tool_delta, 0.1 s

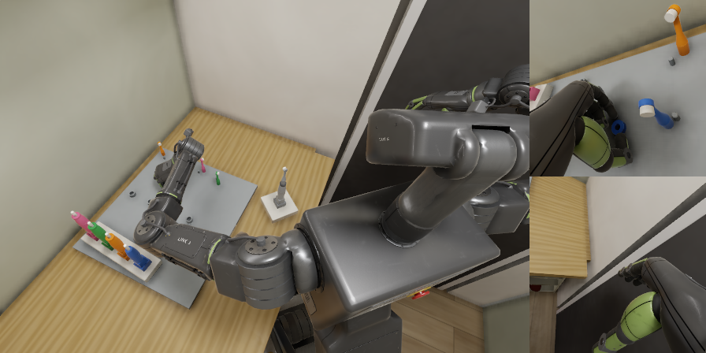R 459 498 538, 0 100 0, -57 0 82, 96, tips 15 -12 123, 21 106 124, 4 106 125, -13 107 122, -28 104 102. L -306 832 562, 0 100 1, 99 0 10, 13, tips 18 -27 106, 17 -66 107, 6 -44 74, -10 -40 66, -21 -39 60. Base. Camera 848, 4 81 58, 100 -5 0

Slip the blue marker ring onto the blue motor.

R500500500 L500500505500500500496t500498500i501505500m500500499r500500500l500500500
